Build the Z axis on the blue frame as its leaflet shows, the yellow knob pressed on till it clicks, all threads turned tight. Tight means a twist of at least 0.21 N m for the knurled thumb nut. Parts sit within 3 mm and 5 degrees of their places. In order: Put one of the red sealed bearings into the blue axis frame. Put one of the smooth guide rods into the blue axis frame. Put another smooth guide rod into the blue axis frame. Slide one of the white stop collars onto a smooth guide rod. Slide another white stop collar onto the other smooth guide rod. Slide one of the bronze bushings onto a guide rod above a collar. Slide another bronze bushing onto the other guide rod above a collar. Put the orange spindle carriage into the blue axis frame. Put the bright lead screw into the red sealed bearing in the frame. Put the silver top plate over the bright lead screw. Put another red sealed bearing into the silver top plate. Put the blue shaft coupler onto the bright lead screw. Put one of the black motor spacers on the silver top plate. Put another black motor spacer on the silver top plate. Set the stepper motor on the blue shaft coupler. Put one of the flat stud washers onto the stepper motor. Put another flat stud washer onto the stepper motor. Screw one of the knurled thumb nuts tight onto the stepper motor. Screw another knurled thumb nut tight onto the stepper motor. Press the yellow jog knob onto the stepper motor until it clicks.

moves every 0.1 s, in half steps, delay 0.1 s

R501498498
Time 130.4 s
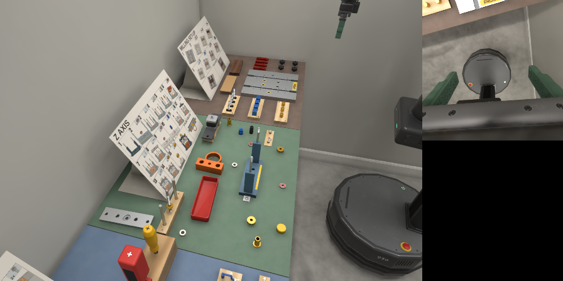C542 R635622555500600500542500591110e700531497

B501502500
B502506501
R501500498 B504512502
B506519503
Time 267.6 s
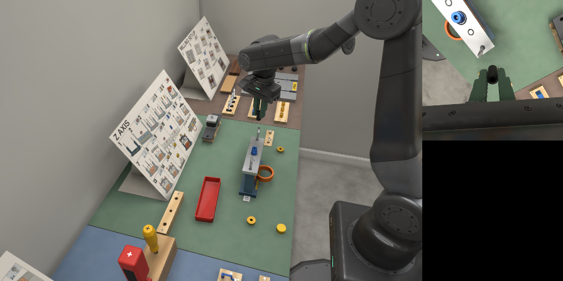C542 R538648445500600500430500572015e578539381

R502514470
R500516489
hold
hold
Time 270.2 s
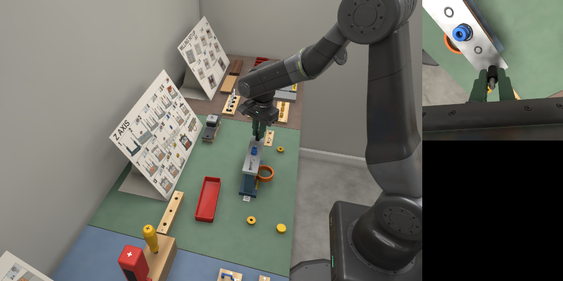C542 R538666440500600500430500572015e572542384

hold
hold
hold
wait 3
R501484498
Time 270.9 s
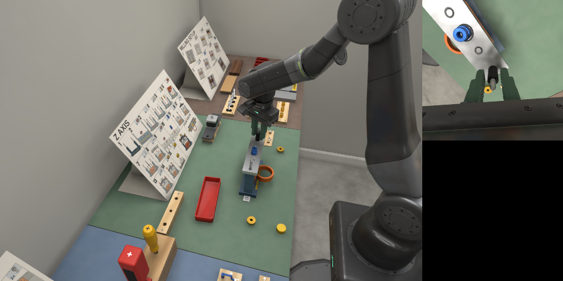C542 R538666440500600500430500572024e572542383

R501470498
R499454497502504501500
R498444495500512500500
R488438486500532500500
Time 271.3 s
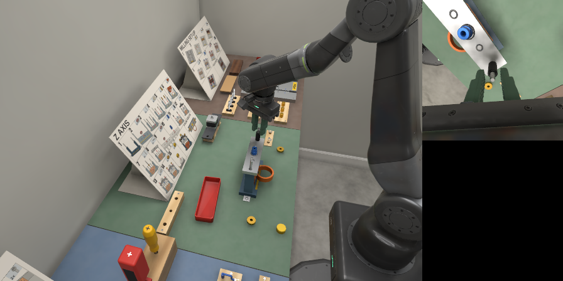C542 R538659440500600500432500573024e574540381

R479440478500552500500
R470442472500568500500
R468444472500572500500
R475454477500562500500
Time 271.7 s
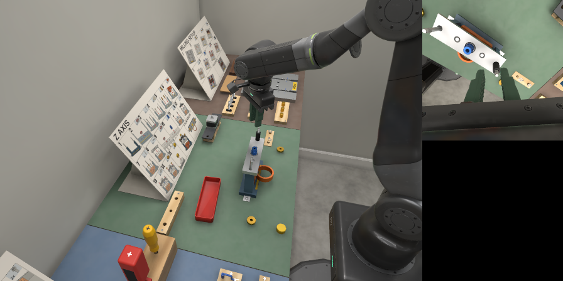C542 R533646435500600500466500594024e578537374

R484466482500544500500
R493484491500524500500
hold
hold
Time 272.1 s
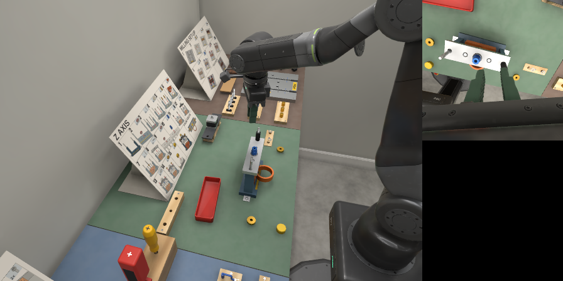C542 R529641433500600500493500600024e580535370

B500499500
R501498498 B500493500
B500482500
B499468500
